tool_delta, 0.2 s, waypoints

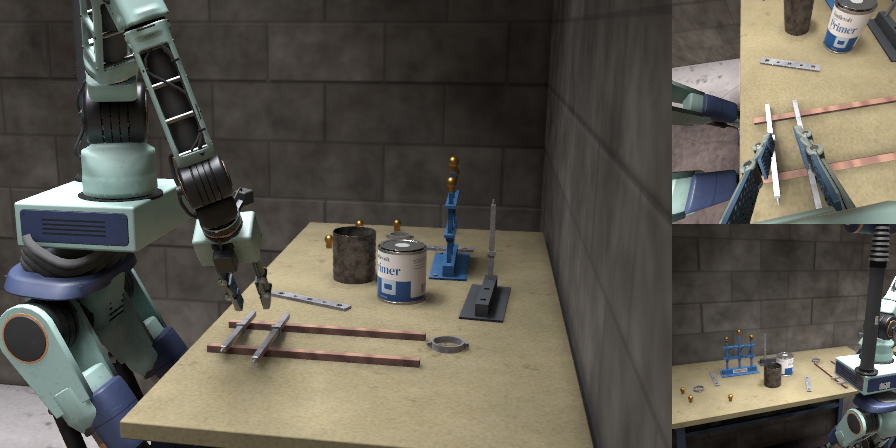R -146 450 1367, 17 82 55, 99 -12 -12, 36. Base. Camera 533, 0 23 97, 100 0 0

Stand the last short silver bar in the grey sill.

R488477503506505511500 B500500500
